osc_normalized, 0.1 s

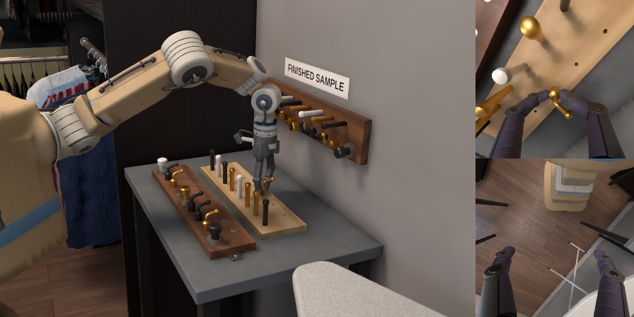R 324 -123 1105, 0 0 -100, 0 100 0, 126, tips 0 -74 146, 0 74 147. L 300 644 896, 0 0 -100, -17 99 0, 12, tips 0 14 145, 0 -15 146. Base. Camera 919 -323 1423, -55 75 -36, 81 59 1

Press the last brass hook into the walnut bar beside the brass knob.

[0.000, 0.000, 0.000, 0.000, 0.000, 0.000, -1.00, 0.000, 0.000, 0.000, 0.000, 0.000, 0.000, -0.002, -0.001, 0.013, 0.000, 0.000, 0.000, 1.00, 0.000, -0.030, -0.033, 0.000, 0.032, -0.054, 0.000, 0.000, 0.000]
